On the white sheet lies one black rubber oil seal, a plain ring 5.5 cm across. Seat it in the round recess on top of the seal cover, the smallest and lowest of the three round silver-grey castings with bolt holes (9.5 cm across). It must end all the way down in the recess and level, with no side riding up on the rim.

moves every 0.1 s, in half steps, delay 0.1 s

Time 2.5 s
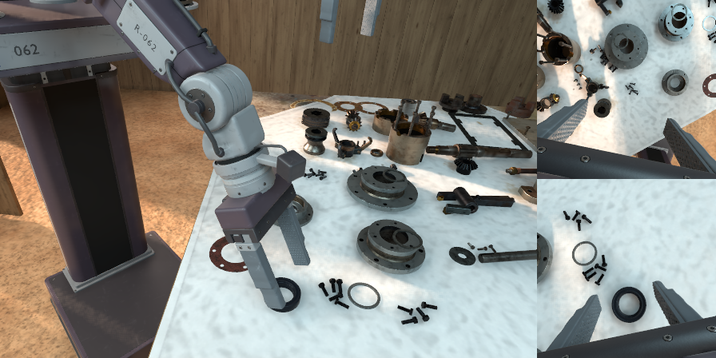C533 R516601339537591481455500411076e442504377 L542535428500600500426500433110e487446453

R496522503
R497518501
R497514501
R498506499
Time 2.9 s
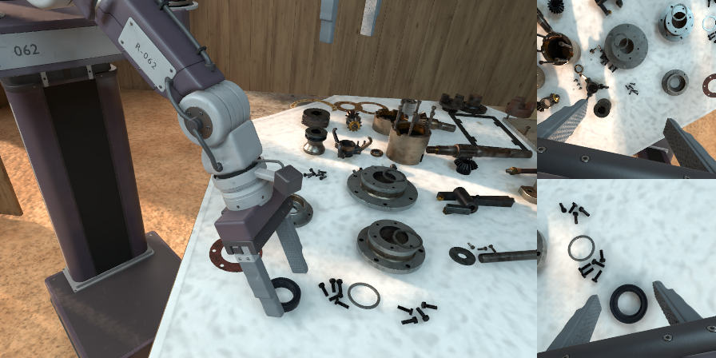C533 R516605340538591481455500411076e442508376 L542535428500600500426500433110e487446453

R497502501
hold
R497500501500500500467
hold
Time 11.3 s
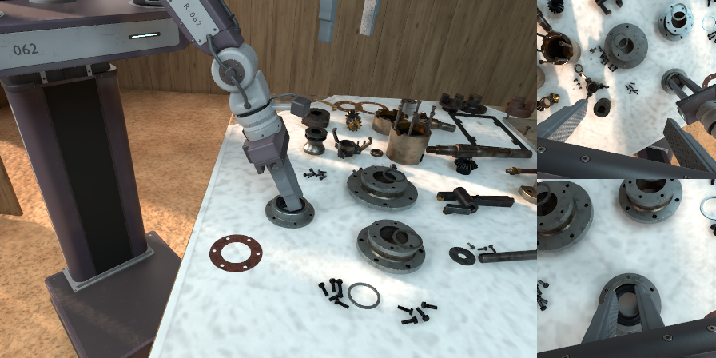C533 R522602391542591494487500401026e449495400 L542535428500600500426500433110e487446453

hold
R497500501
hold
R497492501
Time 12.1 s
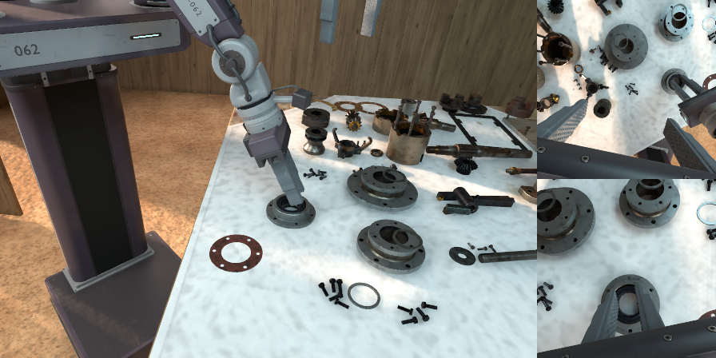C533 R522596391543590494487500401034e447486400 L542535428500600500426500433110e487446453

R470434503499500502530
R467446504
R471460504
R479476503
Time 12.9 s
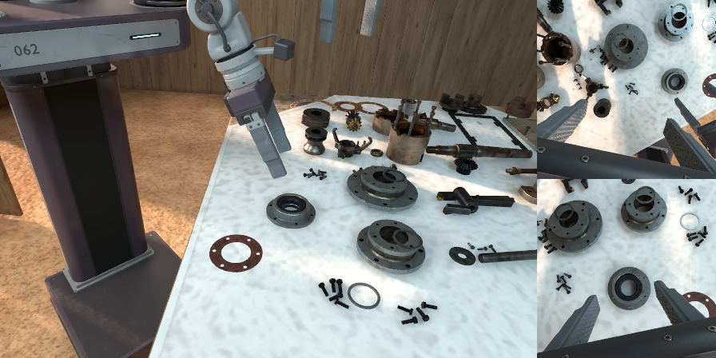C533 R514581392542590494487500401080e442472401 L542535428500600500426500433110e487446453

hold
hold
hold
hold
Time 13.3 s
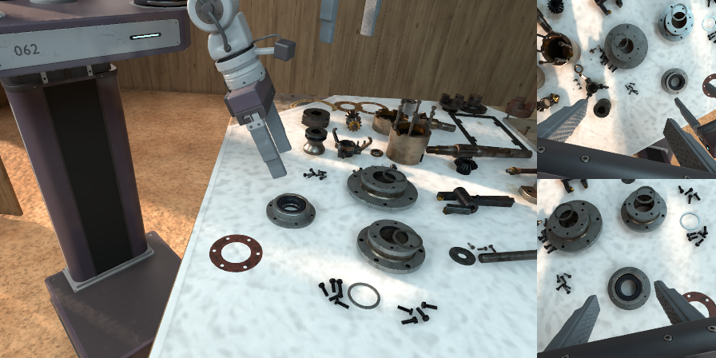C533 R514581392542591494487500401080e442472401 L542535428500600500426500433110e487446453

hold
hold
hold
hold
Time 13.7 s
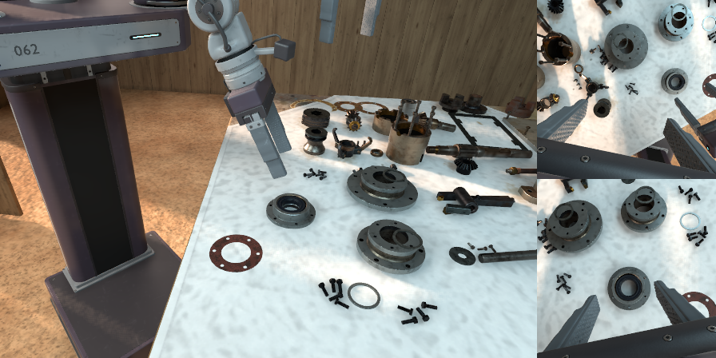C533 R514581392542591494487500401080e442472401 L542535428500600500426500433110e487446453

done
